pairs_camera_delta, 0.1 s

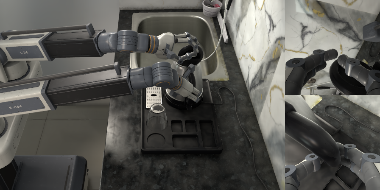R 186 -8 1247, 51 23 83, 67 50 -55, 12, tips 0 -17 144, 12 8 146, -12 18 146. L 180 -158 1159, 93 6 36, -25 81 53, 9, tips 0 17 145, 12 0 142, -12 -17 148. Camera 1008, -2 -72 -69

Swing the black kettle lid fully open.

R: position x=+0 y=+0 z=-1 rotation rx=+0.2 ry=+0.0 rz=+0.0 grip=-12 thumb thumb_x=+0 thumb_y=-1 thumb_z=+0 index index_x=+0 index_y=+1 index_z=+0 middle middle_x=+0 middle_y=+1 middle_z=+0 | L: position x=-32 y=-10 z=-12 rotation rx=-4.1 ry=-1.3 rz=+1.4 grip=+15 thumb thumb_x=+0 thumb_y=+5 thumb_z=+0 index index_x=+0 index_y=-19 index_z=+4 middle middle_x=+0 middle_y=-4 middle_z=-1
